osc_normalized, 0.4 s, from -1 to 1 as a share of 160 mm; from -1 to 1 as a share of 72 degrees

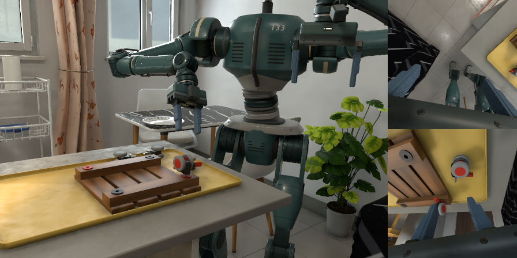R 411 -109 127, 46 29 -84, -79 57 -23, 52. L 442 231 286, 0 0 -100, 0 -100 0, 110. Base. Camera 1244 280 332, -89 -40 -22, -41 91 3

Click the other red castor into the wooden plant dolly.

[-0.068, -0.033, -0.302, 0.128, 0.105, -0.120, 0.06, 0.000, 0.000, 0.000, 0.000, 0.000, 0.000, -1.00, 0.000, 0.000, 0.000]
